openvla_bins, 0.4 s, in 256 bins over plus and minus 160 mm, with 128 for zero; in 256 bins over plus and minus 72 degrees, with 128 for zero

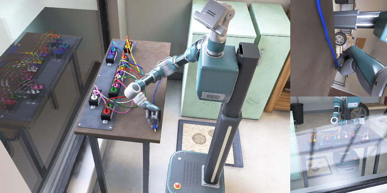R 51 157 1442, 8 99 -10, 100 -7 3, 0, tips 14 37 124, 17 59 126, 7 44 64, -10 41 57, -22 41 52. Base. Camera 1120, 0 -73 -69

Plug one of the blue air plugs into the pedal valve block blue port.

130 125 125 128 155 153 0 126 117 134 126 138 134 128 129 127 127 129 127 128 129 127 128 128 128
